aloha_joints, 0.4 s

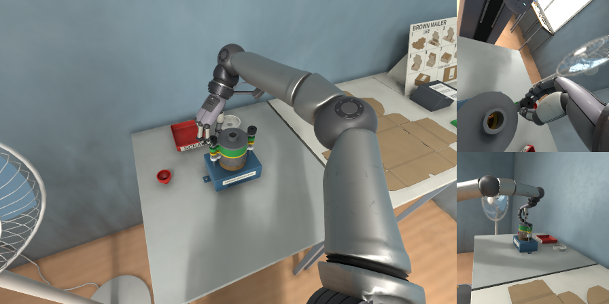R joints 110 37 66 61 -34 -93 -98, 527 -150 176, 0 1 -100, -48 88 1, 19, tips 13 23 104, 20 55 106, 4 54 105, -8 37 46. Torso joints 629. Base. Head -22 48. Camera 125 -32 580, 62 -26 -74, -38 -92 0
[1.918, 0.642, 1.160, 1.060, -0.591, -1.631, -1.706, 0.23, 0.013, 0.023, 0.104, 0.020, 0.055, 0.106, 0.004, 0.054, 0.105, -0.008, 0.037, 0.046, 0.629, 0.000, 0.000, 0.000, -0.390, 0.832]

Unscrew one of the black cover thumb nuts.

[1.978, 0.745, 1.124, 1.218, -0.596, -1.434, -1.476, 0.25, 0.013, 0.022, 0.104, 0.020, 0.057, 0.106, 0.004, 0.056, 0.105, -0.008, 0.037, 0.046, 0.629, 0.000, 0.000, 0.000, -0.388, 0.832]
